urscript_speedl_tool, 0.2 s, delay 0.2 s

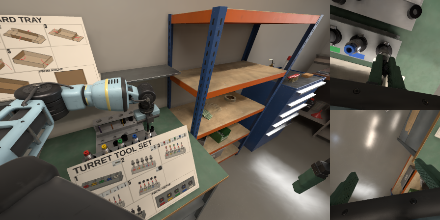R 360 300 85, -1 100 0, -87 -1 50, 110. L -92 429 442, -7 99 9, 87 2 50, 11. Base. Camera 603, 0 58 81, 100 0 0

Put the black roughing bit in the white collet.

speedl(in_tool([0.000, 0.000, 0.000, 0.00, 0.00, 0.00]), a=5) # right
rq_move(0) # right
speedl(in_tool([0.000, 0.000, 0.002, 0.00, 0.00, 0.00]), a=5) # left
rq_move(255) # left
set_base([0.000, 0.000, 0.00])
